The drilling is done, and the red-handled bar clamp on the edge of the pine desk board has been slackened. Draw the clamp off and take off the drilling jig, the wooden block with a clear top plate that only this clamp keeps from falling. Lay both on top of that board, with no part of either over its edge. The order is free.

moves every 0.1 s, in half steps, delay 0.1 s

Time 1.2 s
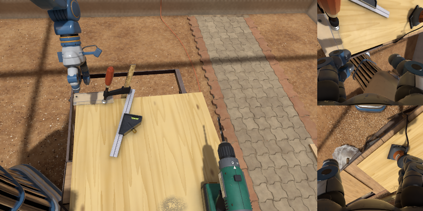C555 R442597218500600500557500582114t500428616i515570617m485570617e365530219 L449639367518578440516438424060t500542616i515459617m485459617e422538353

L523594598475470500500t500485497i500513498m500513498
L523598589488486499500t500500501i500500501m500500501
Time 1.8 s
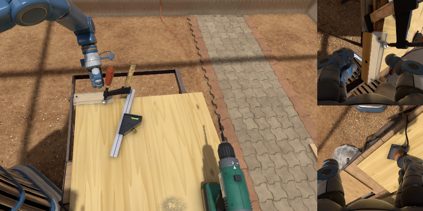C555 R442597218500600500557500582114t500428616i515570617m485570617e365530219 L455666390527571434526429434056t500540616i515461618m485461618e426572371

L505520495500500500500
L503508497
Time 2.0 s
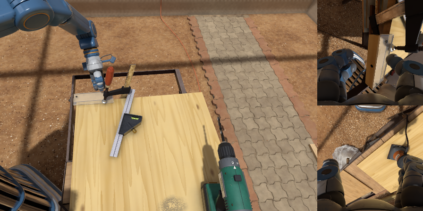C555 R442597218500600500557500582114t500428616i515570617m485570617e365530219 L455670389527571434526429435058t500541616i515461618m485461618e426577372

hold
hold
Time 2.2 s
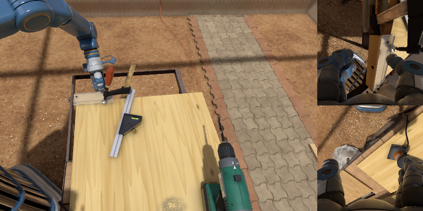C555 R442597218500600500557500582114t500428616i515570617m485570617e365530219 L456670389527571434526429435058t500541616i515461618m485461618e426577372

hold
L501502494498500500500
L505506487496500499500
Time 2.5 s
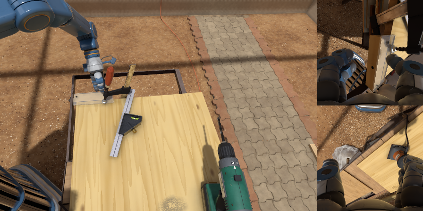C555 R442597218500600500557500582114t500428616i515570617m485570617e365530219 L456670389527571434527429435058t500541616i515461618m485461618e426577372

L509510479495500497500e508514492
L510514474495500497500e509512490
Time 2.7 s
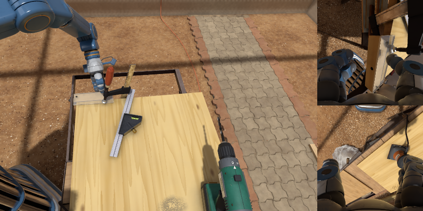C555 R442597218500600500557500582114t500428616i515570617m485570617e365530219 L456671388527570433526428436058t500541616i515461618m485461618e427578372

L508512473494500499500
L509508478
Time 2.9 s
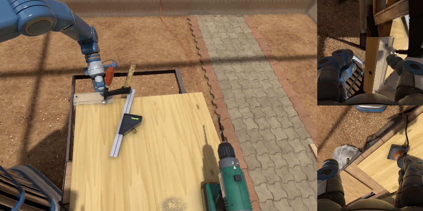C555 R442597218500600500557500582114t500428616i515570617m485570617e365530219 L457672385528568432525427437058t500541616i515461618m485461618e428579371

L506506481496500499500
L506502485
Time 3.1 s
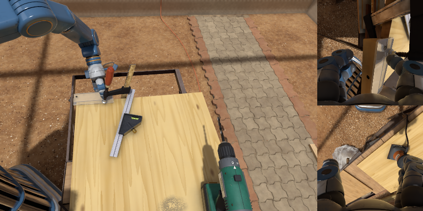C555 R442597218500600500557500582114t500428616i515570617m485570617e365529219 L458673383528567431525425438058t500541616i515461618m485461618e428580370

L506500483
L507500479
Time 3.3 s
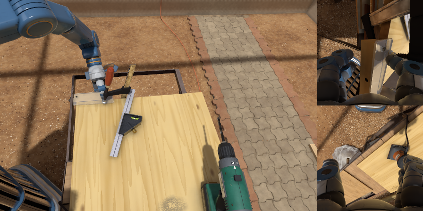C555 R441597218500600500557500582114t500428616i515570617m485570617e365529219 L459673381528566430525425439057t500540615i515461618m485461618e428580370

L507502477502500500500t500503501
L509504478
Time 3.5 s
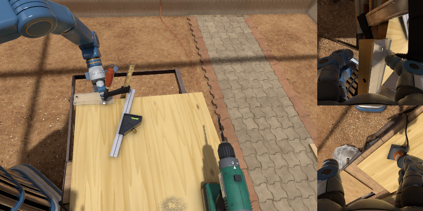C555 R441597218500600500557500582114t500428616i515570617m485570617e365529219 L459673380528565430525424440055t500539615i515461618m485461618e429579370

L508502481t500505502
L506502485
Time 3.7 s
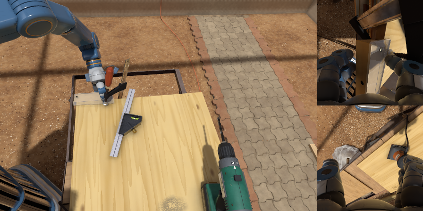C555 R441597218500600500557500582114t500428616i515570617m485570617e365529219 L460673378529566430525425439055t500538615i515461618m485461618e429579369

Lt500506501
hold
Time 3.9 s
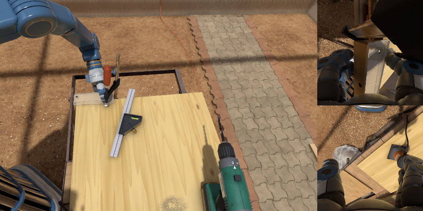C555 R442597218500600500557500582114t500428616i515570617m485570617e365529219 L460674377528566430525425439057t500540616i515460618m485460618e430578368

hold
R498498502
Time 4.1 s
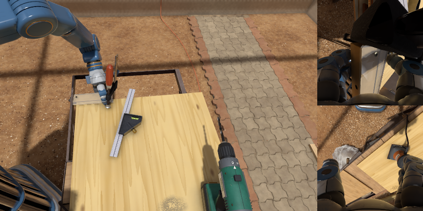C555 R442597218500600500557500582114t500428616i515570617m485570617e365529219 L460674376528566430525425439059t500542616i515460618m485460618e430578368

Lt500498500i500503500m500503500
L502496502497500497500t500495500i500505500m500505500
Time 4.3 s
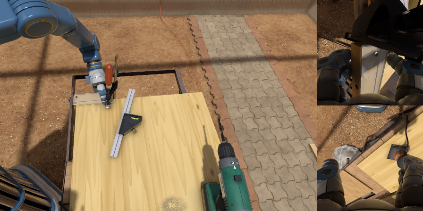C555 R441597218500600500557500582114t500428616i515570617m485570617e365529219 L460674376528566430525425439060t500543616i515460618m485460618e430578368

L500496502493500496500i500503500
L497496503487500495500t500495500i500499500m500500499
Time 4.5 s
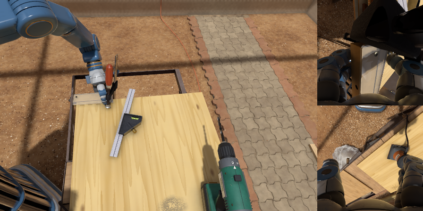C555 R441597218500600500557500582114t500428616i515570617m485570617e365529219 L460674377529565430524424440057t500541616i515462618m485462618e430579368

L497496505481500494500t500494500i500498500m500499500
L496496507478500491500t500494500
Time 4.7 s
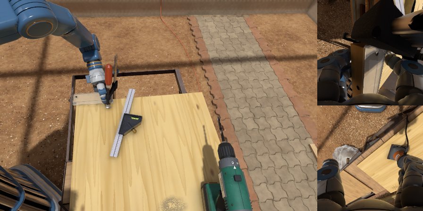C555 R441597218500600500557500582114t500428616i515570617m485570617e365529219 L460673377530561427523421443053t500538616i515463618m485463618e429580370

L496494507476500490500t500494500
L496494509476500490500t500494500
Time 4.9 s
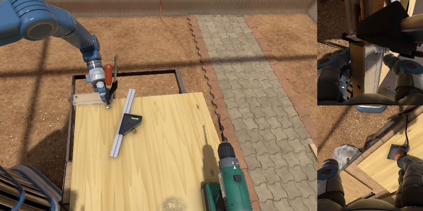C555 R441597218500600500557500582114t500428616i515570617m485570617e365529219 L460673378532554422520416450051t500535616i515461618m485462618e426585373

L496494509476498490500t500494500
L496494507476498490500t500494500
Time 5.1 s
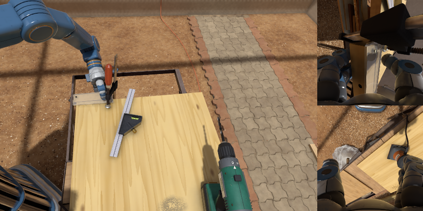C555 R441597218500600500557500582114t500428616i515570617m485570617e365529219 L460672379533545417517411458048t500532616i515461618m485462618e424589376

L496496507479500491500t500494500
L497498505485500493500t500494500
